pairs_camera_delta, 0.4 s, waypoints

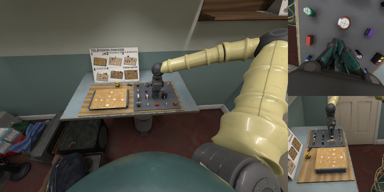R 88 -4 812, 0 70 71, -7 -71 70, 5. Camera 627, 0 -70 -72

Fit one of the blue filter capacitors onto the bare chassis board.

position x=-4 y=-14 z=-15 rotation rx=+0.1 ry=+0.0 rz=+0.0 grip=-5
